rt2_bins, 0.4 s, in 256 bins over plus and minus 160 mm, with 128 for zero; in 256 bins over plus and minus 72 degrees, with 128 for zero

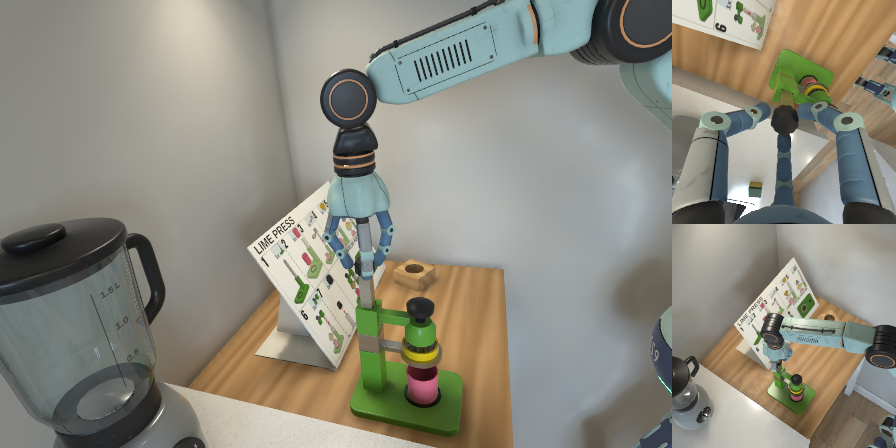R 572 181 1109, 0 0 -100, -99 11 0, 37, tips 0 -26 146, 23 13 147, -23 13 146. Base. Camera 400 694 1402, 35 -86 -38, -94 -34 -11

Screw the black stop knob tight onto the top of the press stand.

0 128 128 128 128 128 143 189 128 128 128 128 128 128 128 128 128 128 128 128
